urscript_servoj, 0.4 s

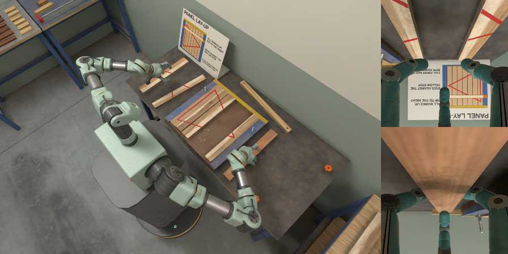R joints 41 59 -64 122 46 -80 29, 518 -291 876, 67 1 -74, 37 87 33, 48, tips 0 -35 146, 30 19 146, -23 13 145. L joints 75 86 -89 127 61 -60 13, 482 419 987, 68 0 -73, -36 87 -34, 58, tips 0 38 147, 32 -19 147, -32 -18 147. Torso joints 405. Base. Camera -12 -516 2163, 26 40 -88, 75 -66 -8
servoj([0.7112, 1.0266, -1.1101, 2.1361, 0.7970, -1.3919, 0.5056]) # right
rq_move(168) # right
set_thumb([0.000, -0.035, 0.146]) # right
set_index([0.030, 0.019, 0.146]) # right
set_middle([-0.023, 0.013, 0.145]) # right
servoj([1.3157, 1.4969, -1.5539, 2.2156, 1.0643, -1.0436, 0.2345]) # left
rq_move(151) # left
set_thumb([0.000, 0.038, 0.147]) # left
set_index([0.032, -0.019, 0.147]) # left
set_middle([-0.032, -0.018, 0.147]) # left
set_torso([0.405])
set_base([0.000, 0.000, 0.0000])

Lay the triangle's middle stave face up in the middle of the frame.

servoj([0.7090, 1.0283, -1.1095, 2.1356, 0.7938, -1.3877, 0.5057]) # right
rq_move(225) # right
set_thumb([0.000, -0.013, 0.139]) # right
set_index([0.006, -0.001, 0.135]) # right
set_middle([-0.005, 0.003, 0.136]) # right
servoj([1.3157, 1.4980, -1.5539, 2.2166, 1.0639, -1.0432, 0.2347]) # left
set_thumb([0.000, 0.037, 0.147]) # left
set_middle([-0.032, -0.018, 0.146]) # left
set_base([0.000, 0.000, -0.0002])
